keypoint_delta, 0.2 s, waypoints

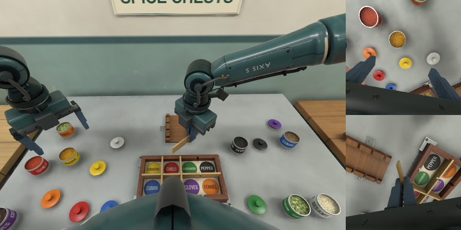R 58 396 295, 0 100 -1, 65 0 -76, 4. L -301 351 257, 0 100 0, 71 0 70, 110. Base. Head 0 46. Camera 500, 0 72 70, 100 0 0

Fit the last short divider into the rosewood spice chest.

R509505477498500491499500506 L500500500
